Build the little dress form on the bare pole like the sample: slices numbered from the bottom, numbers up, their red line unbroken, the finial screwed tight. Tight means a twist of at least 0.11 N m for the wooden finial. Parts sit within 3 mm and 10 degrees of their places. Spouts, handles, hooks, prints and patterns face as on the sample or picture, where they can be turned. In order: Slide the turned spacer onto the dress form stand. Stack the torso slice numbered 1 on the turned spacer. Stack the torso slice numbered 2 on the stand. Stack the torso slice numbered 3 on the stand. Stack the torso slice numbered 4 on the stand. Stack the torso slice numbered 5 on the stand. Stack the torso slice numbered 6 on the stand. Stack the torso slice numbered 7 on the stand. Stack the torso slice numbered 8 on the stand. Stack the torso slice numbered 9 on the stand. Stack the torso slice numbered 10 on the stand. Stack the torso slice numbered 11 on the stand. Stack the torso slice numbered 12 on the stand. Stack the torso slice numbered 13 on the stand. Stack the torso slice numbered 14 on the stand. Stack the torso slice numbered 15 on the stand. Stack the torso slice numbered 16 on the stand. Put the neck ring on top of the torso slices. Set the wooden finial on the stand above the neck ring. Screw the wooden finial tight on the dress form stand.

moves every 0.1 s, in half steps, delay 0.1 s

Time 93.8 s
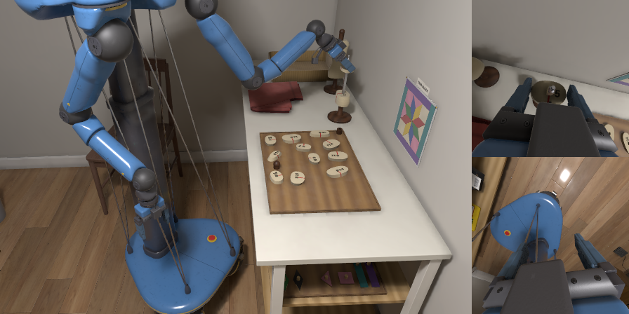C535 R419750491500600500430500429094e364644523 L618659635570571506509500400072e512654605

L498586501
L500582500
L500568500
L499552498500500500508
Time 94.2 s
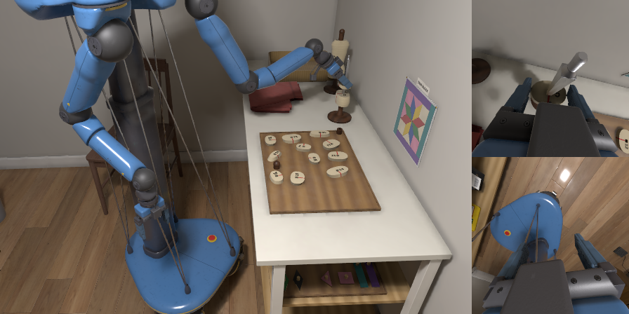C535 R419750491500600500430500429094e364644523 L618678635570571506509500400073e506657602

L499536498
L498524501500500500514
L498512501
hold
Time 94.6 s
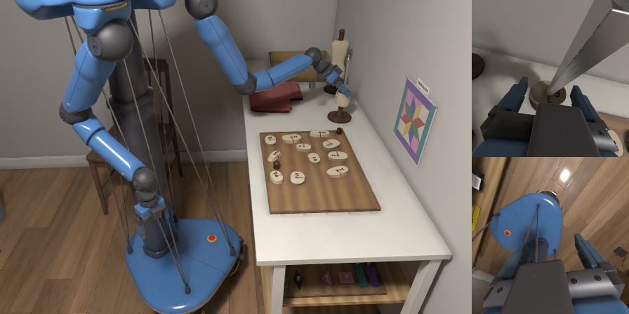C535 R419750491500600500430500429094e364644523 L618686635570571506509500400088e504658601

hold
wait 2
L484490498
L465480495
L446474479500506500500
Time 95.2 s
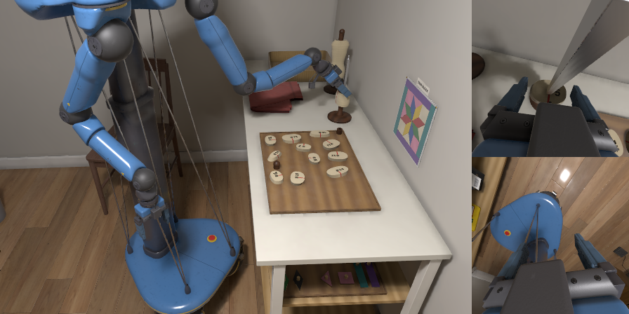C535 R419750491500600500430500429094e364644523 L617685635570571506509500400088e503659601

L432474456500512500500
L435486421500522500500
L446500388501534502497
L452510373499540503500
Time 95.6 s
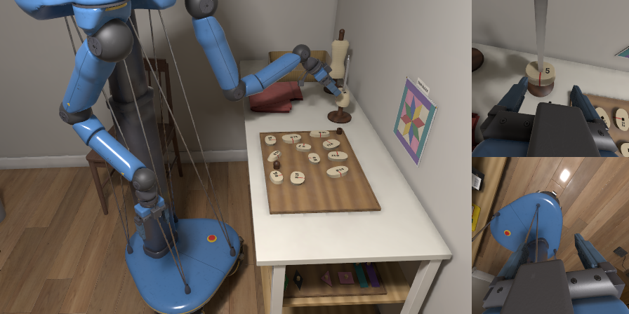C535 R419750491500600500430500429094e364644523 L603680625570571500499500400088e492664596

L455514369499540503500
L455516369501540502500
L450518372501542502500
L442520375499544503497
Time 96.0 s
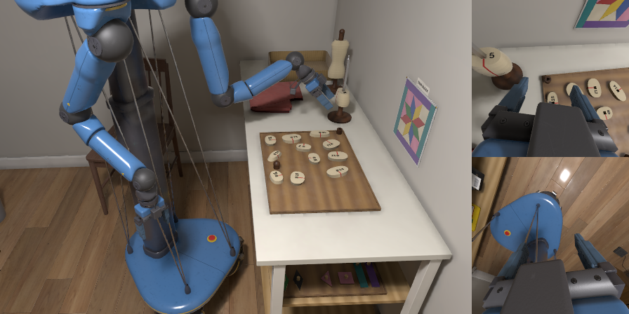C535 R419750491500600500430500429094e364644523 L593683597566572480470501404085e481666590

L437520377498544501500
L430522382498544501497
L423526387500544500500
L417528391499544498497
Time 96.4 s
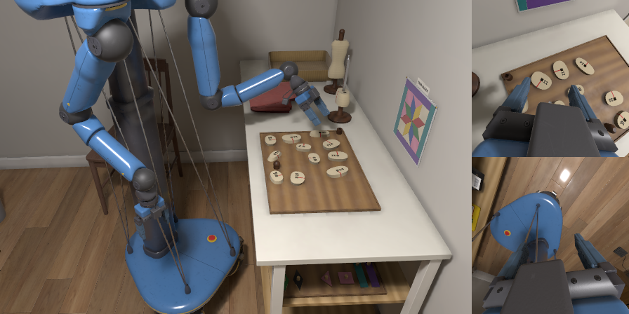C535 R419750491500600500430500429094e364644523 L579687570556573460442500419079e470667587

L411530398497544499500
L405532405497544499497
L400532409498542501500
L399532416498542501497
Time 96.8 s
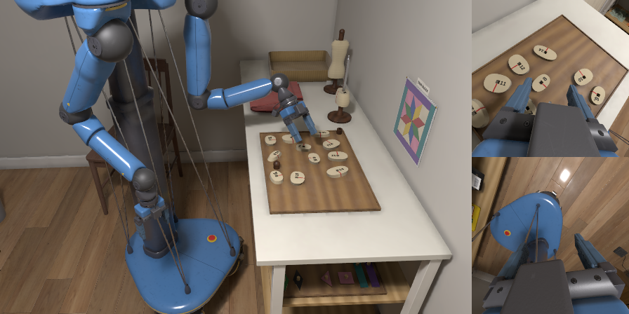C535 R419750491500600500430500429094e364644523 L559694548541572444419501442073e457667587

L401532422496540500500
L414530433496534500497
L430524446497528499500
L449516460498522501497
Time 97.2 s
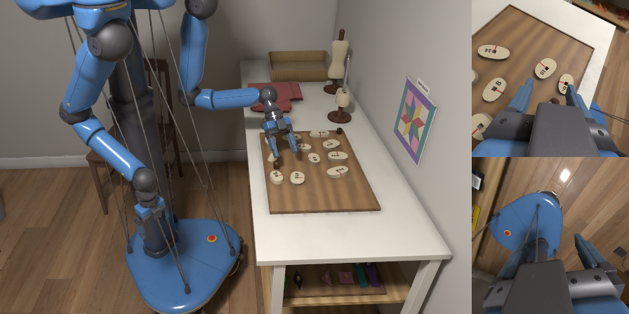C535 R419750491500600500430500429094e364644523 L539700532524571434406501467067e448665592

L466512475498514501500
L484506487
hold
hold
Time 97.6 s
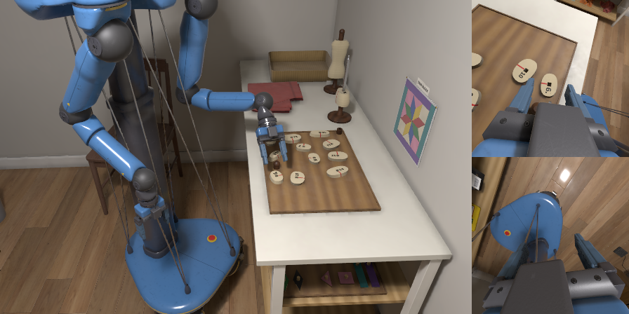C535 R419750491500600500430500429094e364644523 L531703526516571431403500477064e446664595

hold
L503506492500502500497
L504516483
L505526474
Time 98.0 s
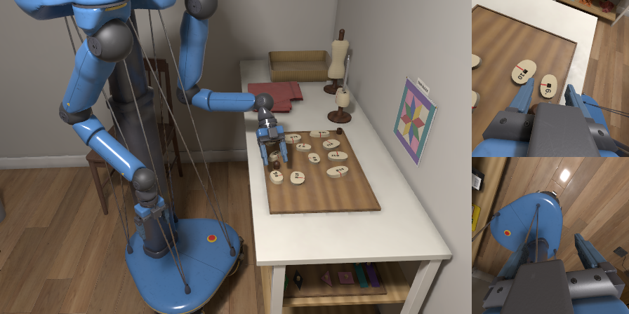C535 R419750491500600500430500429094e364644523 L531704524516571431402500478064e447664595

L506530472
L505532481
L503530490500500500497
L500524496
